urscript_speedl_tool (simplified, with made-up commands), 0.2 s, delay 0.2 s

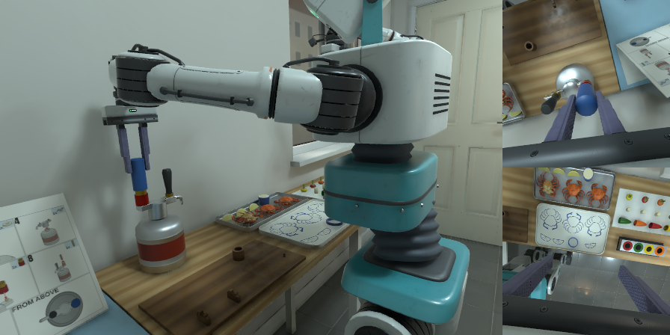R 313 -41 1110, 0 100 0, 66 0 75, 128. L -320 136 777, 0 100 0, -77 0 -64, 37. Base. Camera 441, -1 20 98, 100 6 0

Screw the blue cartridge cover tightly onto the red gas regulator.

right: speedl(in_tool([0.000, 0.000, 0.000, 0.00, 0.00, 0.00]), a=5)
right: rq_move(0)
left: speedl(in_tool([0.000, 0.000, 0.000, 0.00, 0.00, -0.08]), a=5)
left: rq_move(157)
set_base([0.000, 0.000, 0.00])
